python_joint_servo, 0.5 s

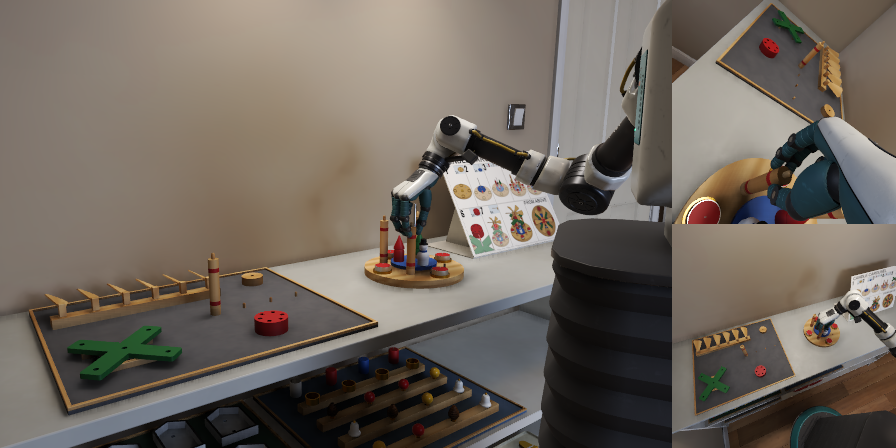R joints 21 47 95 74 -87 -43, 477 -398 946, 1 -2 -100, 62 78 -1, 14, tips 15 32 125, 24 61 126, 6 61 126, -10 40 66, -21 39 59. Torso joints 377. Base. Camera 128 765 1205, 41 -89 -20, -91 -42 0
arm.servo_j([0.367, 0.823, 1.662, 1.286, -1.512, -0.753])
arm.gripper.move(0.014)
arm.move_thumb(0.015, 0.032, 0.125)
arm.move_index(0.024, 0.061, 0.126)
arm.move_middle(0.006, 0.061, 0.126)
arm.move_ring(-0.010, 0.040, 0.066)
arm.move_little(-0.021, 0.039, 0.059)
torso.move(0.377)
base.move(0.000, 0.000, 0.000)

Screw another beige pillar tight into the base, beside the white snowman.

arm.servo_j([0.193, 0.869, 1.859, 1.044, -1.292, -0.198])
arm.gripper.move(0.000)
arm.move_thumb(0.015, 0.040, 0.122)
arm.move_index(0.024, 0.055, 0.124)
arm.move_middle(0.006, 0.058, 0.124)
arm.move_ring(-0.010, 0.040, 0.063)
arm.move_little(-0.020, 0.039, 0.057)
